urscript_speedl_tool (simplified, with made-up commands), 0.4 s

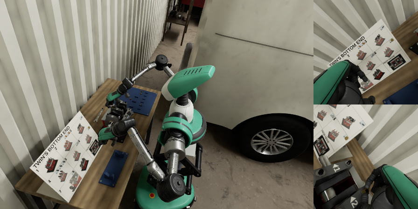R -186 936 1043, 0 100 -1, -96 0 -28, 3, tips 17 33 106, 19 58 108, 7 44 74, -10 40 66, -22 39 59. L -141 830 645, 0 100 -1, 97 0 -24, 22, tips 15 -21 124, 15 -73 125, 6 -43 74, -10 -40 66, -21 -39 60. Base. Camera 1112, 9 63 77, 99 -14 0

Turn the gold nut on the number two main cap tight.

right: speedl(in_tool([-0.001, -0.005, -0.001, 0.00, 0.00, 1.14]), a=5)
right: rq_move(255)
right: set_thumb([0.005, 0.042, -0.028])
right: set_index([0.008, -0.039, -0.028])
right: set_middle([0.000, 0.000, -0.009])
right: set_ring([0.000, 0.000, -0.010])
right: set_little([0.003, 0.000, -0.009])
left: speedl(in_tool([0.000, 0.000, 0.000, 0.00, 0.00, 0.00]), a=5)
left: rq_move(196)
left: set_thumb([0.000, 0.000, 0.000])
left: set_index([0.000, 0.000, 0.000])
left: set_middle([0.000, 0.000, 0.000])
left: set_ring([0.000, 0.000, 0.000])
left: set_little([0.000, 0.000, 0.000])
set_base([0.000, 0.000, 0.000])
